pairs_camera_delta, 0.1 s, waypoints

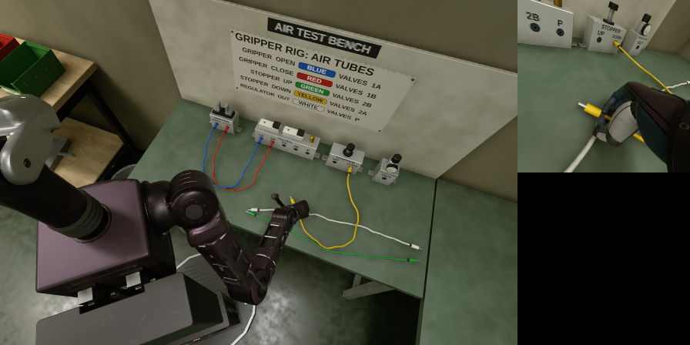R 145 136 1113, -13 15 98, 94 -31 17, 0, tips 15 28 90, 16 45 91, 5 36 62, -8 34 55, -18 33 50. Base. Camera 1046, 1 -46 -89

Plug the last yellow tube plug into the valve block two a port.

position x=+0 y=-2 z=-4 rotation rx=+0.0 ry=+0.3 rz=-0.2 grip=-1 thumb thumb_x=+1 thumb_y=+11 thumb_z=-5 index index_x=+2 index_y=-8 index_z=-5 middle middle_x=+0 middle_y=+0 middle_z=-4 ring ring_x=+0 ring_y=+0 ring_z=-3 little little_x=+1 little_y=+0 little_z=-1 | base forward=+0 left=+1 turn_left=+0.0
